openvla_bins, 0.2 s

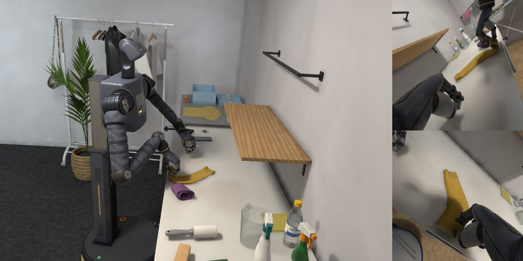R -144 233 1878, -20 92 33, 98 18 10, 2, tips 16 41 123, 22 58 126, 4 58 125, -13 52 122, -27 53 110. L -54 139 2152, 15 99 2, -53 6 85, 0, tips 10 -43 121, 21 -48 125, 4 -52 126, -13 -51 122, -27 -53 109. Base. Camera 1042, 6 -93 -35

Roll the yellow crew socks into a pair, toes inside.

134 128 128 127 118 150 0 128 128 128 128 128 128 128 127 128 128 128 128 128 127 128 128 128 128 128 128 128 0 128 128 128 128 128 128 128 128 128 128 128 128 128 128 128 128 128 128
